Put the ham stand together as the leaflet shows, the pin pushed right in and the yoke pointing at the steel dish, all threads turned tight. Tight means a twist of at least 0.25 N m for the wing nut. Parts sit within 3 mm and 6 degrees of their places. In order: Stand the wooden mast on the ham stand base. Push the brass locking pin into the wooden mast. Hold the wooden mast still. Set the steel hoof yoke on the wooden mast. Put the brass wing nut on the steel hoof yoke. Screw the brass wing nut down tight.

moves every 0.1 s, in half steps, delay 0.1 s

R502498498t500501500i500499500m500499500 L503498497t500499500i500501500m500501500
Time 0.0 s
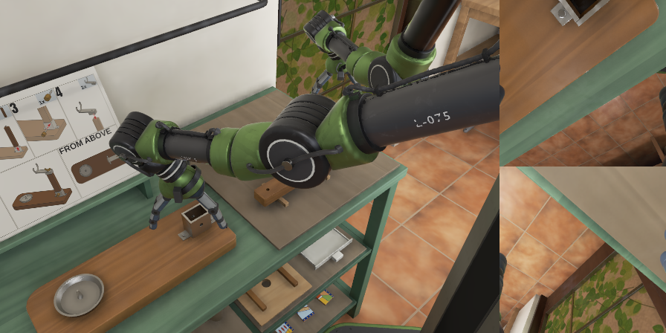C542 R563686542500600500400500508126t500425646i512574647m488574647e579623463 L461675403500600500600500492126t500575645i512426647m488426647e515590365

R496498493500496500500t500509500i500491500m500491500 L501498494497502505500t500491500i500509500m500509500
R490498482500488502500t500512500i500488500m500488500 L495500489494506512500t500488500i500512500m500512500
R476500467498474502500t500511499i500489499m500489499 L487504480489512523500t500489500i500511500m500511500
R464500449499462504500t500510499i500490499m500490499 L479506472483518535500t500489500i500511500m500511500
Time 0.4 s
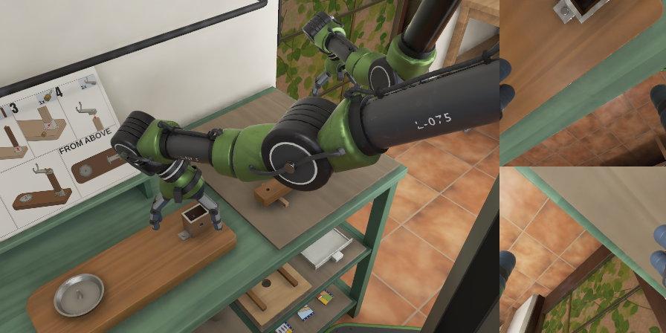C542 R562687540500600500400500504111t500435646i512563647m488563647e579623463 L461675402497600498600503491112t500565646i512436647m488436647e516592364

R447500430497446505500t500511500i500489500m500489500 L476504458474526549500t500489500i500511500m500511500
R432500411495432507500t500512500i500488500m500488500 L474498442469534562500t500489500i500511500m500511500
R418498394495418507500t500512500i500488500m500488500 L479486425462542576500t500489500i500511500m500511500
R409496379496408509500t500504500i500497500m500497500 L485472407461546587500t500497500i500503500m500503500
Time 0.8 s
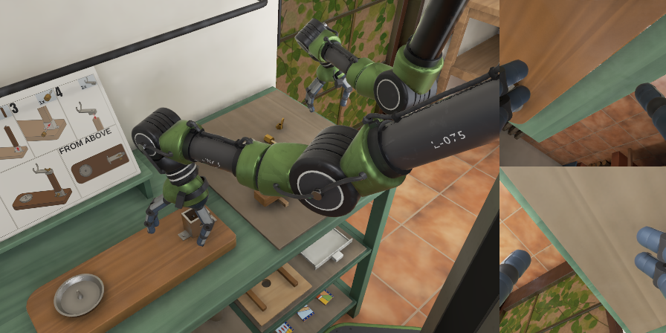C542 R553687529498600498403497474084t500449645i512550647m488550647e581625453 L456676395470594487593526474086t500552646i512449647m488449647e526602362

R404496368496400511500t500516499i500488500m500488500 L494456393458552594500t500485499i500512500m500512500
R403494362496398511500t500503500i500498500m500498500 L503440380456556596500t500500499i500501500m500501500
R402494360497396513500t500515498i500487499m500487499 L512426374454558595500t500486498i500511499m500511499
R402492360497394513500t500497500i500501500m500501500 L520416372453558591500t500503500i500499500m500499500
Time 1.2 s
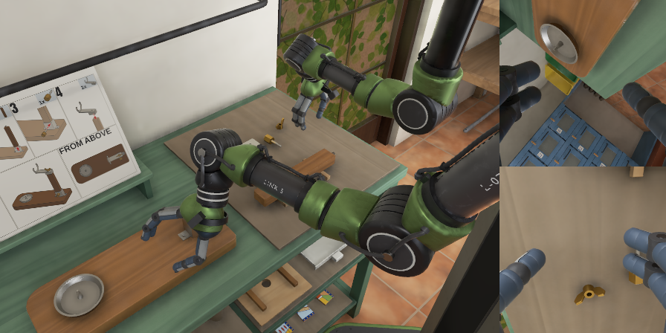C542 R538686509496600494431492428065t500459645i512542647m488542647e588627440 L453669379425564485560556442070t500543645i512457647m488457647e551620349

R404492360497394515500 L525410375454558585500
R404490360497394515500t500493501 L529406378454558578500i500496500m500496500
R406490358497394515500 L535402383453556570500
R406488358500394516500 L540398386451552565500
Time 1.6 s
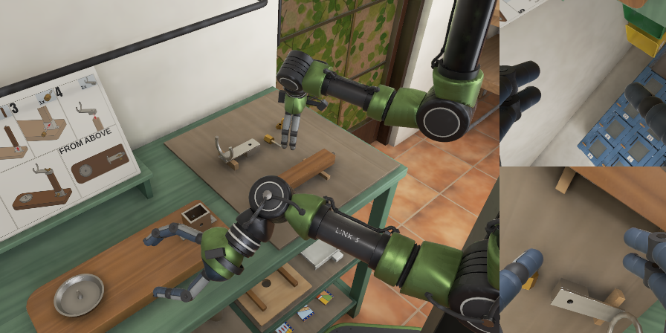C542 R522685487494599489483488402067t500457645i512542647m488542647e597626434 L455654359403522502511555417071t500545645i512457647m488457647e578627330

R407488355500396516500 L540402398453548556500
R407488355502398518500 L541408409458542549500
R413488362502402518500 L536420424463536537500
R421488372504410518500 L531434438470528530500
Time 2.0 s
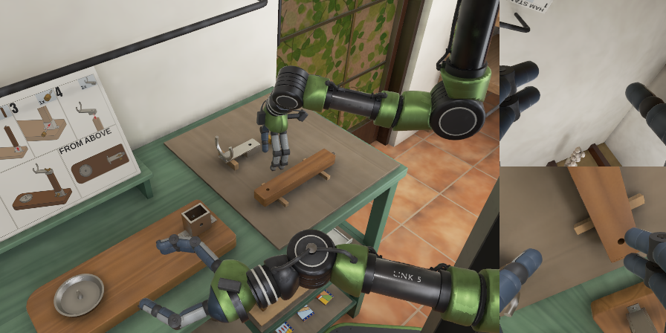C542 R507683464494599487540490409068t500457646i512542647m488542647e602626435 L461638343403496526474530408072t500545645i512456647m488456647e600625322

R431490389504422518500 L524450453476520520500
R444492406504436516500 L519464467483514514500
R457494428503452512500 L512476479
R470494449500466508500
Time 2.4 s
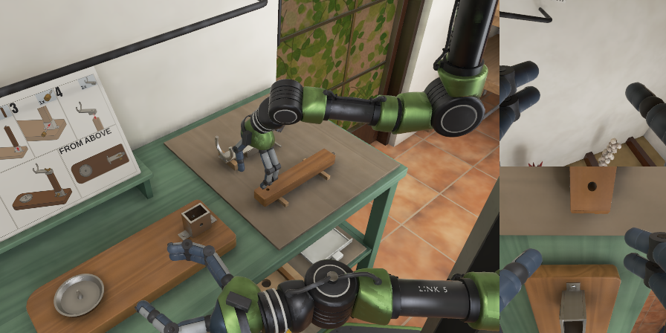C542 R496682446491599487575498434068t500457646i512542647m488542647e601626438 L465630336408490538461514409072t500545645i512456647m488456647e608623327

R482496467499478506500
hold
hold
hold
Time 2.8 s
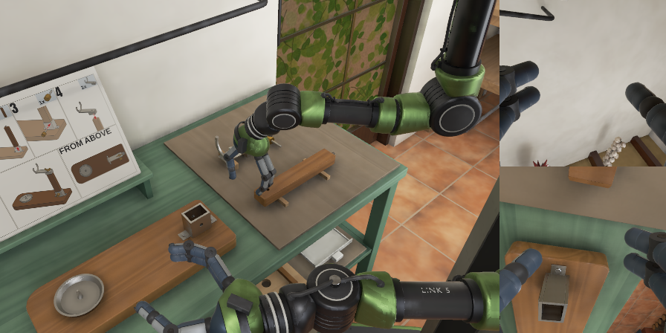C542 R493681441490599486583500444068t500457646i512542647m488542647e599626439 L465629335408490539460513409072t500545645i512456647m488456647e609623328

hold
hold
L502498500
L504498499
R502498502
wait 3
B500500498
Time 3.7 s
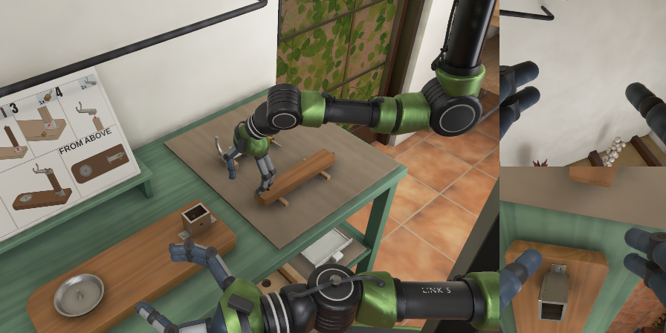C542 R493681441490598486583500444068t500457646i512542647m488542647e600626439 L465629335408490539460513409072t500545645i512456647m488456647e609622328

B497500489
B491500472
L504496501 B486501454
B483501442
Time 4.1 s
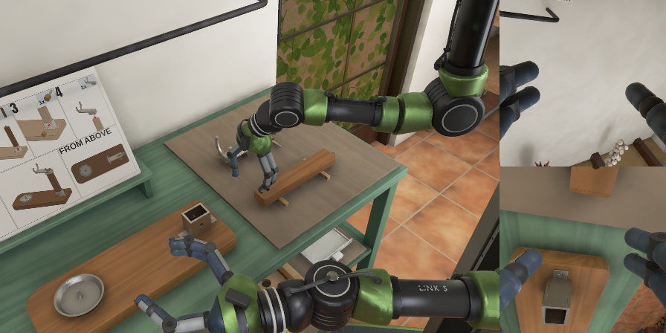C542 R496682445490598486581500441068t500457646i512542647m488542647e603626439 L464629340410490542457513411072t500545645i512456647m488456647e609622328

B481501437
B481501438
B484501447
B489501462
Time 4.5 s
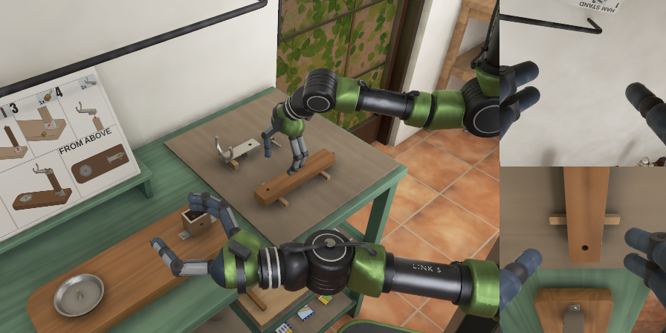C542 R517681461487598488569500428068t500457646i512542647m488542647e621626437 L468628364418490557442513419072t500545645i512456647m488456647e607622326

B495501481
hold
hold
hold
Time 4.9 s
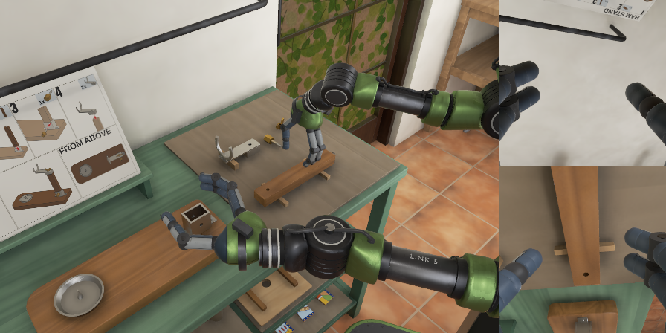C542 R526681467486598489564500423068t500457646i512542647m488542647e627626435 L470628373423490563437513424072t500545645i512456647m488456647e606622326

hold
hold
hold
hold
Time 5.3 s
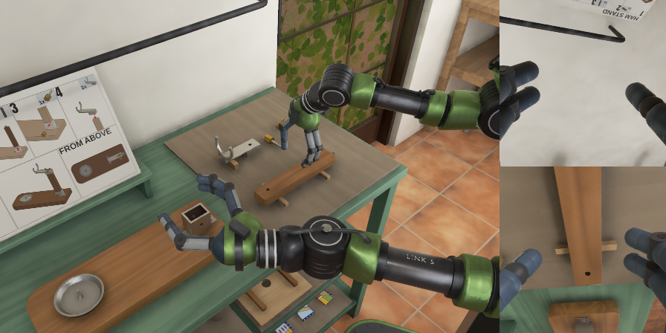C542 R525681467486598489564500423068t500457646i512542647m488542647e627626435 L469628373423490563437513424072t500545645i512456647m488456647e606622326

hold
hold
R498510498
R495522495
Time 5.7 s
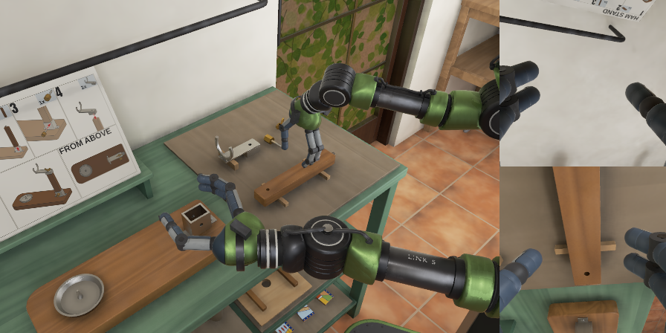C542 R525681467486598489564500423068t500457646i512542647m488542647e627626435 L469628373423490563437513424072t500545645i512456647m488456647e606622326

R490540492502502500500
R488556491
R487568489
R488574491
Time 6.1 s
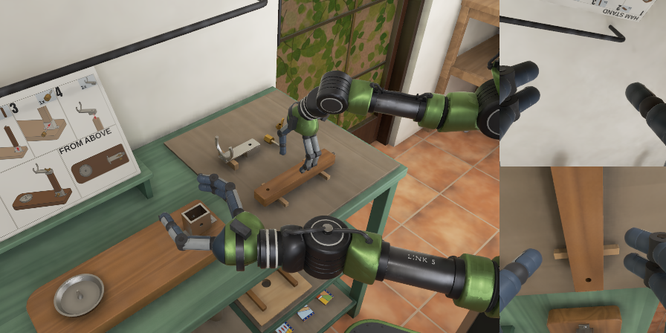C542 R524687466487599490563500423068t500457646i512542647m488542647e626626436 L469628373423490563437513424072t500545645i512456647m488456647e606622326

R490570492500500500500
R492560494
R497544495
R499528496500500500500
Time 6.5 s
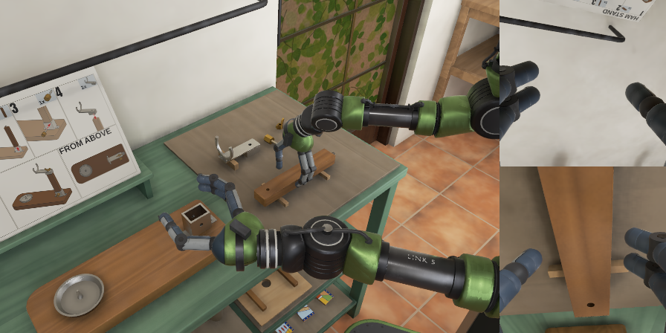C542 R522698465487599490563500422068t500457646i512542647m488542647e623627436 L469628373423490563437513424072t500545645i512456647m488456647e606622326

R502514498
R502506498
hold
hold
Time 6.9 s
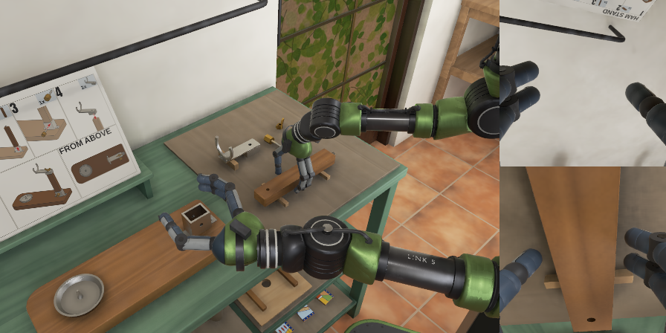C542 R522702464487599490563500423068t500457646i512542647m488542647e622627437 L469628373423490563437513424072t500545645i512456647m488456647e606622326

hold
Rt500508500i500492500m500492500
Rt500512500i500488500m500488500
Rt500512500i500488500m500488500
Rt500512500i500488500m500488500
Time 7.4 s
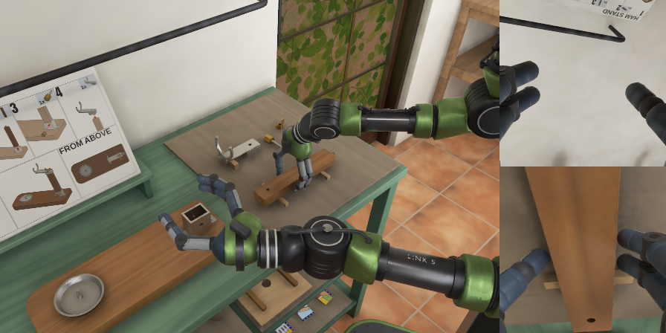C542 R521702464487599490563500423052t500465646i512534647m488534647e622627437 L469628373423490563437513424072t500545645i512456647m488456647e606622326

Rt500506500i500496500m500496500
Rt500507498i500495499m500495499
Rt500518493i500486496m500486496
Rt500529487i500476492m500477492
Rt500530487i500476492m500476492
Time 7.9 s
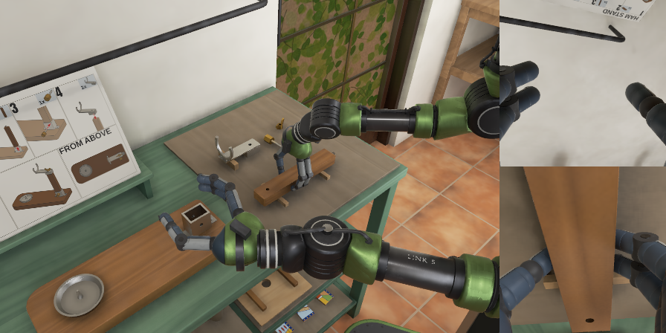C542 R521702464487599490563500422040t500472645i512529647m488529647e622627437 L469628373423490563437513424072t500545645i512456647m488456647e606622326

Rt500531487i500473491m500473491
hold
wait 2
R502486500
R500472498
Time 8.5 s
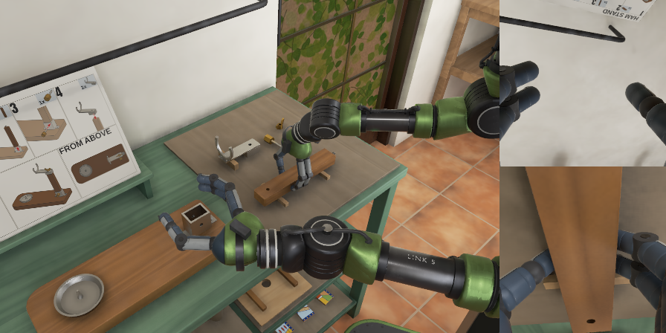C542 R521702464487599490563500423038t500473644i512529647m488529647e621627437 L469628373423490563437513424072t500545645i512456647m488456647e606622326

R495450495506496501500
R483432489516488500500
R464416477535474500500
R442402464551462500500
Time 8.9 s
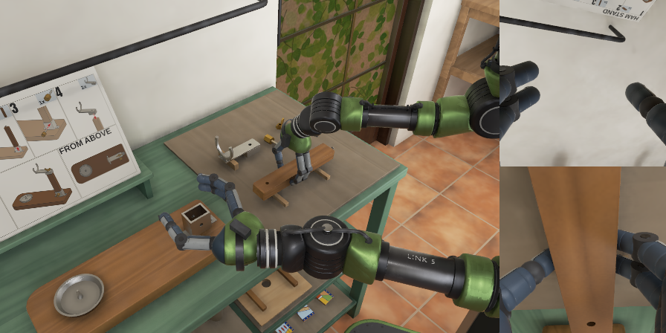C542 R520696464487599492565502424038t500473644i512529647m488529646e622627437 L469628373423490563437513424072t500545645i512456647m488456647e606622326

R420394449570450502500
R406390438581442504500
R398392429589438504500
R394396424593438503500
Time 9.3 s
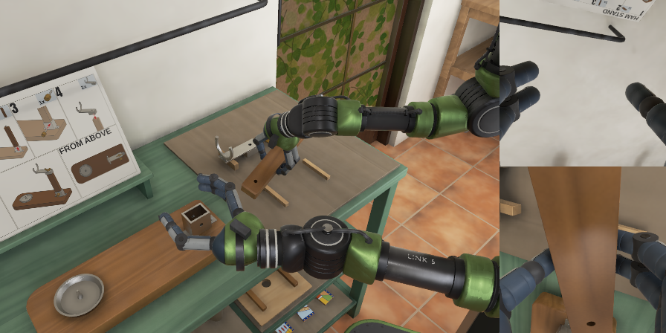C542 R509681458484596522581525447038t500473644i512529647m488529646e618627438 L469628373423490563437513424072t500545645i512456647m488456647e606622326

R393402418595438503500
R392410412597438500500
R390422406600438498500
R389438400603438495500
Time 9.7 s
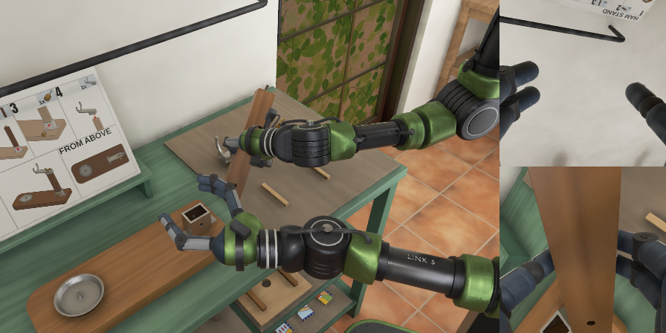C542 R489663445466570563591542502038t500473644i512529647m488529646e608626435 L469628373423490563437513424072t500545645i512456647m488456647e606622326

R395460401600442489500
R407480407593448485500t500529488i500472490
R422498419576458483500
R437508432560466482500
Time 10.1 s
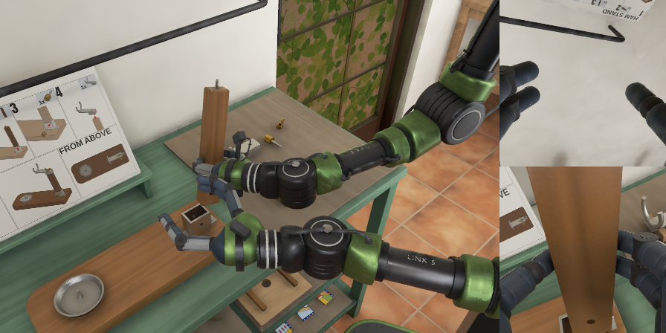C542 R472656429447532578585522549038t500473644i512529647m488529646e596624429 L469629373423490562437513424072t500545645i512456647m488456647e606622326

R456510451542478484500
R472508467526486490500
R486504483515492494500
hold
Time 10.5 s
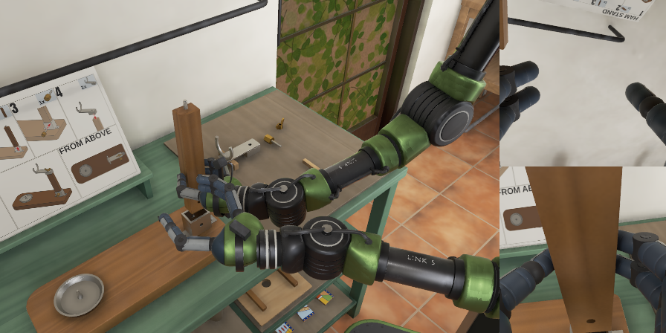C542 R464657421439518577579502562038t500473644i512529646m488529647e587621424 L469629373423490563437513424072t500545645i512456647m488456647e606622326

hold
hold
hold
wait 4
R501504504500502498500
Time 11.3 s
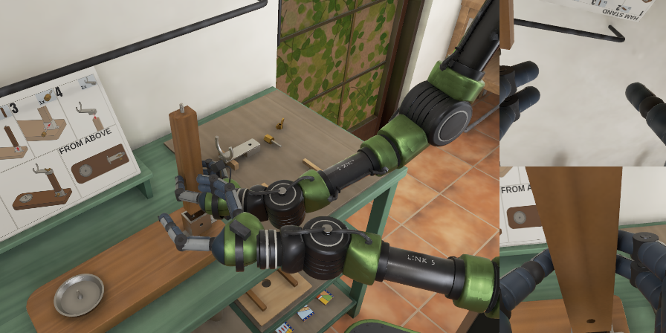C542 R463658421438517577578500563038t500473644i512529646m488529647e586621423 L469629373423490563437513424072t500545645i512456647m488456647e606622326

R501512504
R499522504500504498500
R500532502
R502536500
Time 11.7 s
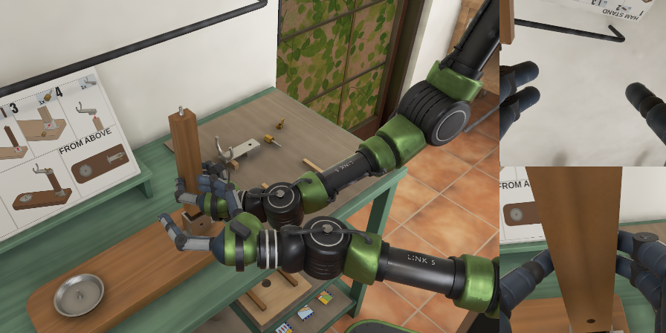C542 R463660421440518578579499562038t500473644i512529646m488529647e585620423 L469628373423490563437513424072t500545645i512456647m488456647e606622326

R502538500
R502538500
R504540501
R504540501
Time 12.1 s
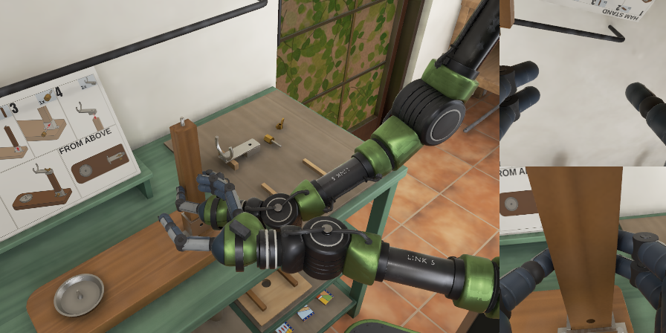C542 R463667421440518578579499561038t500473644i512529646m488529647e581618421 L469629373423490563437513424072t500545645i512456647m488456647e606622326

R504540501t500529489m500472490
R502536502
R502530502
R502524502
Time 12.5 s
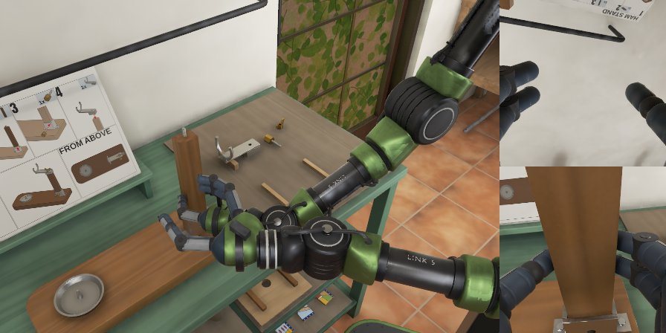C542 R463673421440518578579499561038t500473644i512529646m488528646e577616419 L469629373423490563437513424072t500545645i512456647m488456647e606622326

R504516501
R504508501
hold
R504502501
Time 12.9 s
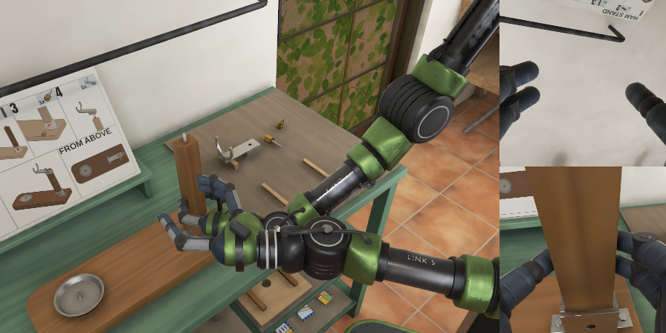C542 R463676421440518578579499561038t500473644i512529646m488528646e573614417 L469628373423490563437513424072t500545645i512456647m488456647e606622326

R502502502
hold
hold
hold
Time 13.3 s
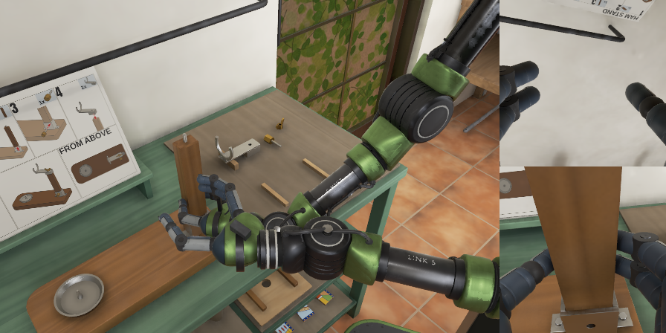C542 R463676421440518578579499561038t500473644i512529646m488528646e573613417 L469628373423490563437513424072t500545645i512456647m488456647e606622326

R504502501t500515496i500485496m500485496
Rt500500501i500499500m500499500
R506502499t500499500i500501500m500501500
R507502496t500498500i500503500m500503500
R512498489t500497499i500503500m500504500
R520494479t500492500i500507500m500507500
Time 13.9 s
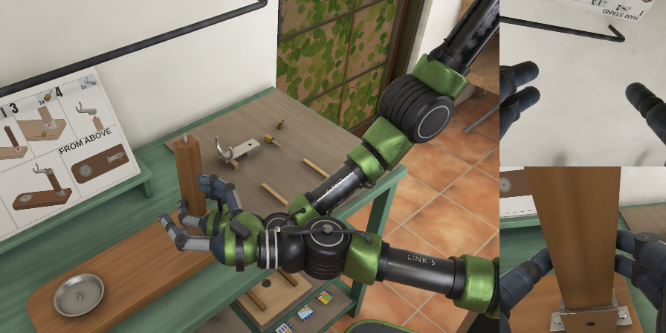C542 R463676421440518578579499561043t500470645i512531647m488531647e573613417 L469629373423490563437513424072t500545645i512456647m488456647e606622326

R533490464498502502500t500492500
R545486455494504508500i500505500
R559488462474518522500m500502500
R571494480454532541500t500499501
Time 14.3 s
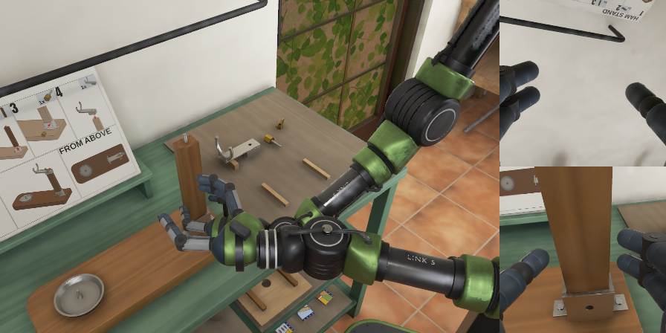C542 R466675417440518578579500561056t500463645i512536647m488536647e577615416 L469629373423490563437513424072t500545645i512456647m488456647e606622326

R579500502436546560500
R581504522424554571500
R575508540422558580500
R570510556421560584500
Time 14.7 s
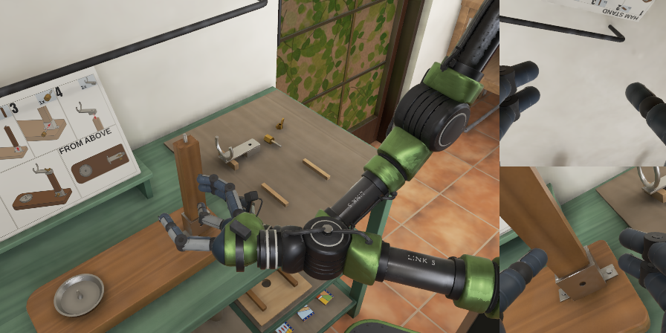C542 R479675415451528583585538537059t500461646i512538647m488537647e580616414 L469628373423490563437513424072t500545645i512456647m488456647e606622326

R561514570423564585500
R553516580426566587500
R545518588429568586500
R538520596432570588500
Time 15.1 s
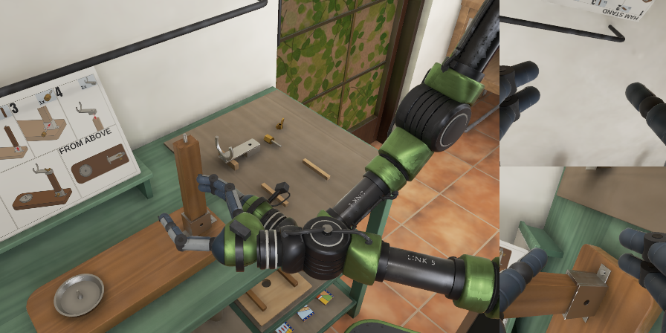C542 R489678424462545581561578485059t500461646i512538647m488537647e580616414 L469628373423490563437513424072t500545645i512456647m488456647e606622326

R534522601436572589500
R530522604439574590500 L503500503
R526522605441576590500 L505504511498502500500
R524522605443578589500 L507512523496504499500
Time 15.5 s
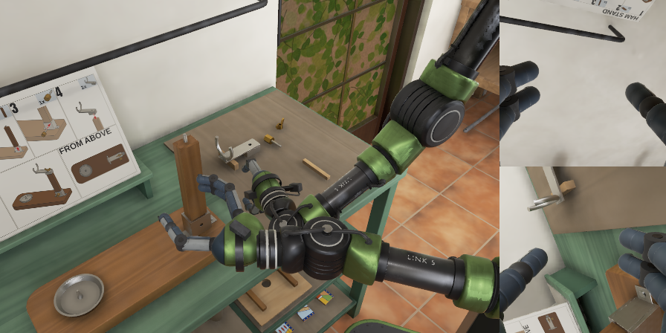C542 R495682439467558575506580441059t500461646i512538647m488537647e579617419 L469629373423490563437513424072t500545645i512456647m488456647e606622326

R522522606446582586500 L512522542492508500500
R522520604450584585500 L516534560490512500500
R519518602452586585500 L520546579486516501500
R519514598453590583500 L523554591484518500500
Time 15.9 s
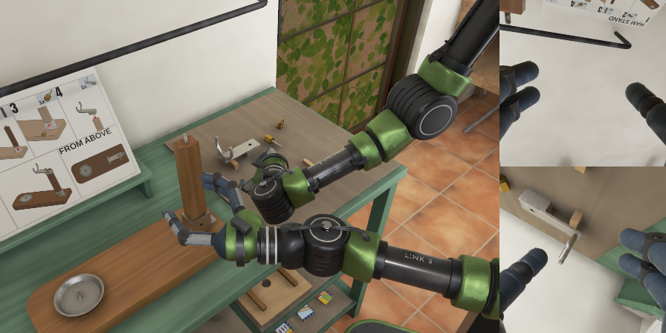C542 R498686456468565569444546431059t500461646i512538647m488537647e579618427 L470632378425492566434510426072t500545645i512456647m488456647e604623325

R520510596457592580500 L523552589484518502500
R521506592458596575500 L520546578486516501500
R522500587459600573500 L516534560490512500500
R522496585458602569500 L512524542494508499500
